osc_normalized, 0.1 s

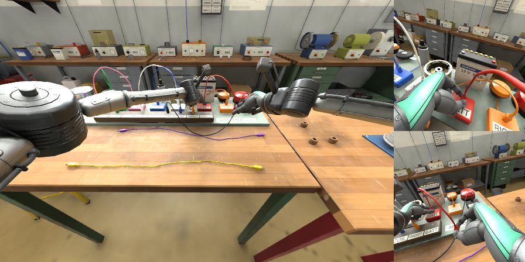R 613 -145 972, 37 60 -71, 86 -50 3, 0, tips 13 36 125, 16 58 126, 6 44 67, -10 42 60, -22 41 55. L 776 -28 919, 44 -56 -70, -79 -61 -1, 0, tips 16 -34 125, 17 -54 126, 7 -45 63, -10 -43 56, -21 -41 51. Base. Head 0 27. Camera 186 0 1222, 77 0 -64, 0 -100 0

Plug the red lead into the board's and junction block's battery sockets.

[0.000, 0.000, 0.000, 0.000, 0.000, 0.000, 1.00, 0.000, 0.000, 0.000, 0.000, 0.000, 0.000, 0.000, 0.000, 0.000, 0.000, 0.000, 0.000, 0.000, 0.000, 0.000, 0.000, 0.000, 0.000, 0.000, 0.000, 0.000, 1.00, 0.000, 0.000, 0.000, 0.000, 0.000, 0.000, 0.000, 0.000, 0.000, 0.000, 0.000, 0.000, 0.000, 0.000, 0.000, 0.000, 0.000, 0.000, 0.000, 0.000]
